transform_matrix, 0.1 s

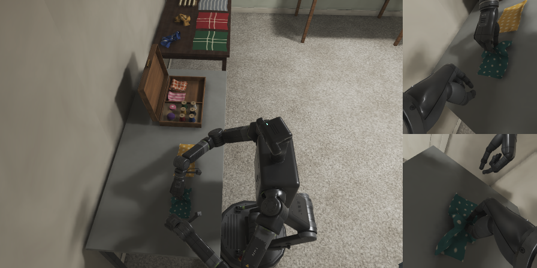R 477 35 850, -1 0 -100, 18 98 0, 0, tips 15 38 123, 17 55 124, 7 44 64, -10 41 58, -21 40 53. L 469 225 910, -5 -6 -100, -74 67 0, 0, tips 15 -37 123, 16 -57 124, 6 -43 73, -10 -40 65, -21 -39 59. Base. Camera 286 742 2336, 6 -62 -78, -100 -7 -2
right matrix: -0.983 0.184 -0.006 0.477 0.184 0.983 -0.004 0.035 0.005 -0.005 -1.000 0.850; gripper: 0.000; thumb: 0.015 0.038 0.123; index: 0.017 0.055 0.124; middle: 0.007 0.044 0.064; ring: -0.010 0.041 0.058; little: -0.021 0.040 0.053
left matrix: -0.667 -0.743 -0.053 0.469 -0.740 0.669 -0.061 0.225 0.081 -0.001 -0.997 0.910; gripper: 0.000; thumb: 0.015 -0.037 0.123; index: 0.016 -0.057 0.124; middle: 0.006 -0.043 0.073; ring: -0.010 -0.040 0.065; little: -0.021 -0.039 0.059
base: 0.000 0.000 0.000

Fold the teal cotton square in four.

right matrix: -0.958 0.287 -0.003 0.480 0.287 0.958 -0.004 0.029 0.001 -0.005 -1.000 0.849; thumb: 0.015 0.039 0.123; index: 0.016 0.057 0.124; middle: 0.006 0.044 0.067; ring: -0.010 0.042 0.059; little: -0.021 0.041 0.054
left matrix: -0.652 -0.755 -0.072 0.472 -0.750 0.656 -0.080 0.208 0.108 0.001 -0.994 0.897; gripper: 0.005; thumb: 0.015 -0.032 0.125; index: 0.016 -0.062 0.126; middle: 0.006 -0.043 0.074; ring: -0.010 -0.041 0.066
